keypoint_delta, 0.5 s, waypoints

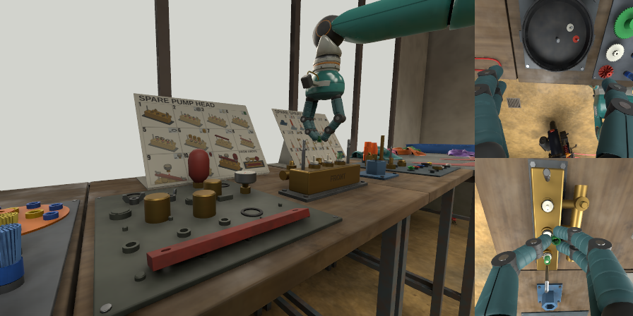R 206 -6 509, -3 100 3, -64 -4 77, 3, tips 0 -12 145, 12 7 146, -12 10 146. L -577 -65 -107, 0 100 0, 82 0 57, 126, tips 0 75 145, 12 -74 147, -12 -74 147. Base. Head -34 6. Camera 127, 0 10 99, 100 0 0

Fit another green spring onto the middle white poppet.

R524523501497500504506500499t500502499i500500500m500498499 L500500500500500500500500500 B500500500
